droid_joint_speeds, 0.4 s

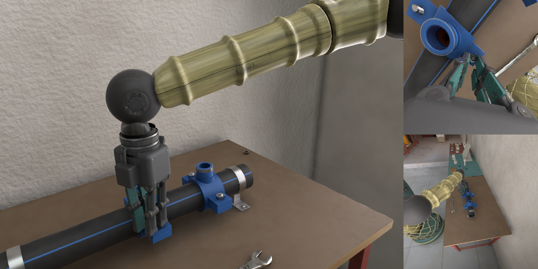R joints 103 24 71 101 100 75 136, 713 34 100, -1 0 -100, -89 -46 1, 16. Torso joints 600. Camera 250 182 453, 80 -46 -37, -51 -86 -4

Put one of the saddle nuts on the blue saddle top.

[0.02, -0.02, -0.04, -0.04, 0.04, -0.04, 0.89, 0.92, 0.000]
